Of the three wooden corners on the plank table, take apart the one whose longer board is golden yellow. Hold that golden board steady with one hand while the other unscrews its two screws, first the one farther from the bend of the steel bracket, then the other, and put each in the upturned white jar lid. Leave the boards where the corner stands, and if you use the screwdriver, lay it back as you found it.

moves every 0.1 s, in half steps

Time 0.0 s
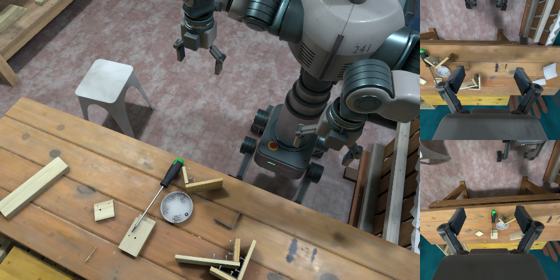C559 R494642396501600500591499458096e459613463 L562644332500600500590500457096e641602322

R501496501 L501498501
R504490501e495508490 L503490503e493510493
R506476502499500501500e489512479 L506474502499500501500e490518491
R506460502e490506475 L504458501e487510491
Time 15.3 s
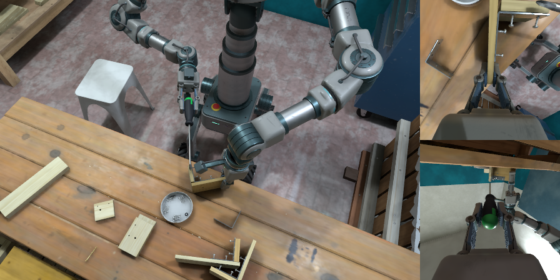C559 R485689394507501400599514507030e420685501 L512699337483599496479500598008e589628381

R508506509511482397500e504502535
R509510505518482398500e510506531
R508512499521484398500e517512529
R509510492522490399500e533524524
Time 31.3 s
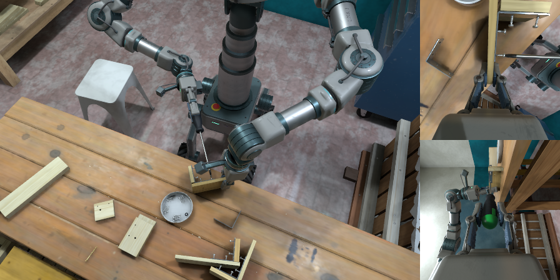C559 R489693391524500403506600501030e410670480 L512699337484599496479500598008e589628381

R504498501528498393500e510520522
R503496500528498393500
R503498500529498392500
R504498501529498392500e511522521
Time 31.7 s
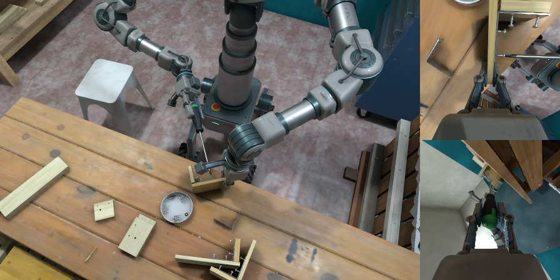C559 R489693391524499403570570517030e412675487 L512699336484599496479500598008e589628381

R506498502529498392500
R507498501529498392500e515520522
R507496501529498392500
R506496500529496392500e517520523
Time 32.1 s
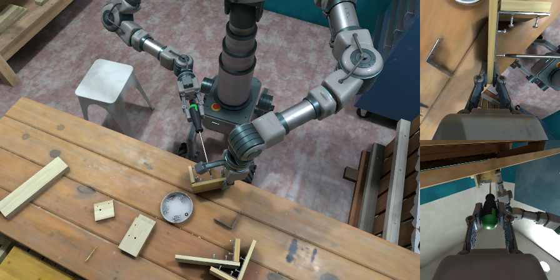C559 R489693391523500403596481522030e416680492 L513699337484599496479500598008e589628381

R504496501526496392500
R507496501526498392500e521522524
R507494501527498391500
R504492501525496399500
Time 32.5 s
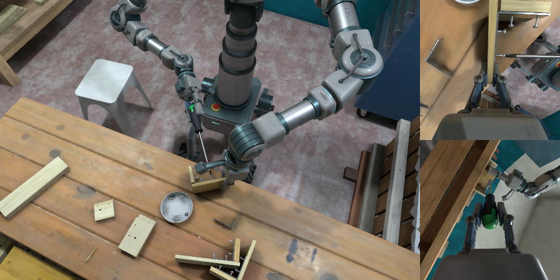C559 R490693391523501403550414511030e421685499 L513699337483599496479500598008e589628381

R504494501515496438500
R503494500503498479500
hold
hold
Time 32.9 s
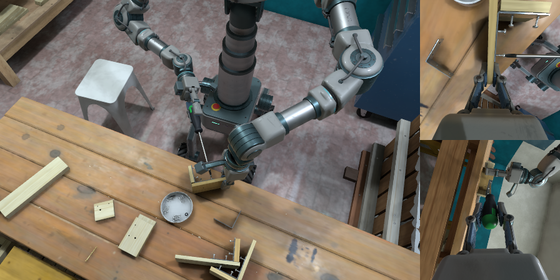C559 R490693391524501403534406507030e423687502 L512699337483599496479500598008e589628381

R507494493e513510498
R508494485496498507500e520514496
R508494488487498545500e505502483
R507494493477498586500e481484464
